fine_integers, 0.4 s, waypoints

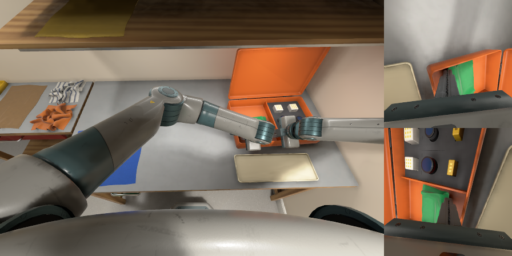R 519 -396 831, 42 7 -91, -90 -7 -42, 2. L 509 -260 831, 43 -7 -90, 90 7 43, 3. Base. Head 0 58. Camera 124 -4 1536, 53 0 -85, 0 -100 0
51914,-39648,83147,-20382,18743,-3761,180,50868,-25959,83114,18915,19950,3582,264,0,0,0,-2,10139

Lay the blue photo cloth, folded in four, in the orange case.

51920,-39630,83124,-20437,18762,-3830,1780,50814,-25938,83032,18926,19958,3585,1764,-2,-3,2,-29,10131
